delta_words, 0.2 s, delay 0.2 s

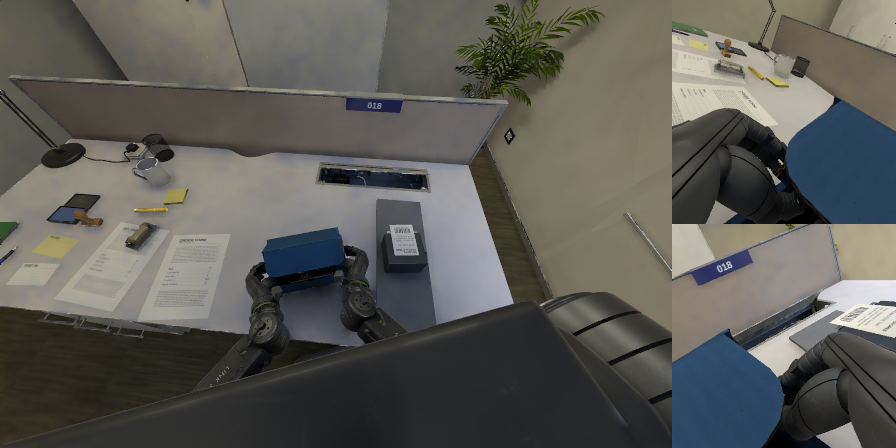R 22 600 304, -56 47 69, 77 -1 63, 1, tips 14 30 104, 18 46 106, 4 43 105, -10 49 102, -23 40 92. L -189 602 252, 25 47 85, 96 0 -28, 22, tips 12 -22 104, 18 -57 105, 3 -57 105, -11 -57 102, -23 -59 92. Base. Camera 1458, 0 83 55, 100 0 0

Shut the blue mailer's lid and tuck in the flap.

R left 1 down 1 tipaway 0 close 1t502507498i499492497m500496498r500500500l500500500 L left 9 up 8 near 37 tipnear 2 cw 5 tipleft 5 open 1t500501500i500500500m500500500r500500500l500500500 B500500500
